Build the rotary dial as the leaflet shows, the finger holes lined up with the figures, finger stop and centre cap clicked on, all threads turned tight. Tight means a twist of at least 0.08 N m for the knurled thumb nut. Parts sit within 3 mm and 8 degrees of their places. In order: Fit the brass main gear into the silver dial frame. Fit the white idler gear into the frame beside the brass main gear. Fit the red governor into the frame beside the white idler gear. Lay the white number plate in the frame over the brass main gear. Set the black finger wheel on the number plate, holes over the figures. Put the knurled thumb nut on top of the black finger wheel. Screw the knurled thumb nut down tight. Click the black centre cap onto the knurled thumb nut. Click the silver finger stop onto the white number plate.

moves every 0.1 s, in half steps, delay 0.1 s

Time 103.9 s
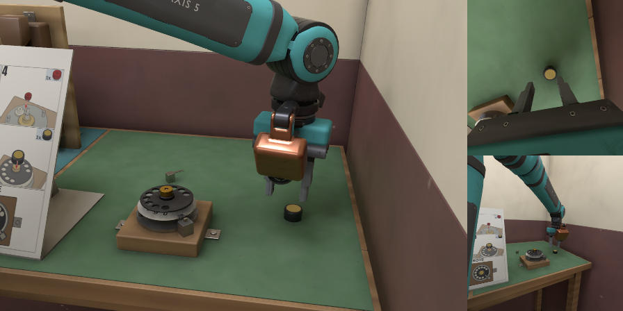C525 R522588404499600500595501469045

hold
hold
hold
hold
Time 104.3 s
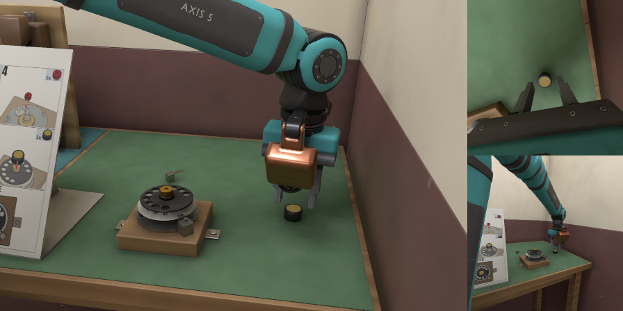C525 R524591404500600500595500469045

R497506499
R495512497
R495520497
R497526497
R497526499
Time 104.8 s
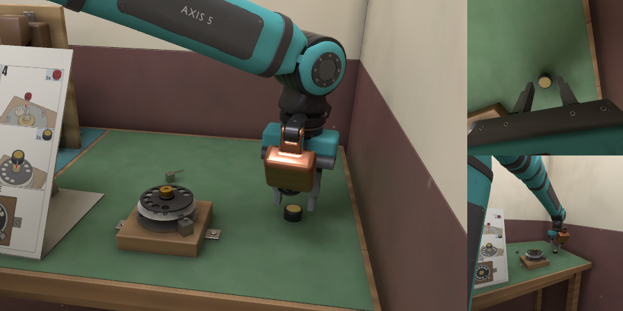C525 R524593404500600500595500469045

R497520499
R497512499
hold
hold
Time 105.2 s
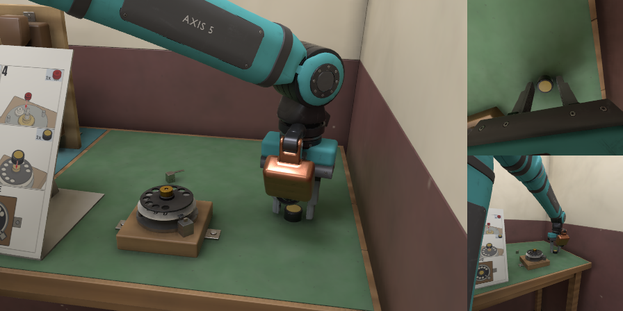C525 R524596404500600500595500469045

R499500498500500500477
hold
hold
hold
